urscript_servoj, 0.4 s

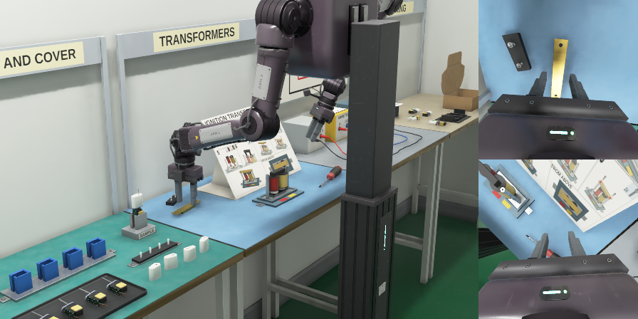R joints -38 97 -25 120 -8 -7 53, 286 -312 162, 26 33 -91, 77 -63 0, 40. L joints 4 7 -4 73 -28 -75 -51, 446 215 34, 0 0 -100, -99 -14 0, 45. Torso joints 945. Base. Camera -913 1665 774, 59 -75 -29, -79 -61 -1
servoj([-0.6601, 1.6916, -0.4308, 2.0988, -0.1434, -0.1201, 0.9202]) # right
rq_move(163) # right
servoj([0.0621, 0.1171, -0.0654, 1.2794, -0.4871, -1.3028, -0.8946]) # left
rq_move(150) # left
set_torso([0.945])
set_base([0.000, 0.000, 0.0000])

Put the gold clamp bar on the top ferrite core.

servoj([-0.6600, 1.6922, -0.4317, 2.0987, -0.1422, -0.1197, 0.9201]) # right
servoj([0.0817, 0.1391, -0.1155, 1.2026, -0.4492, -1.2320, -0.8939]) # left
set_base([0.000, 0.000, 0.0001])
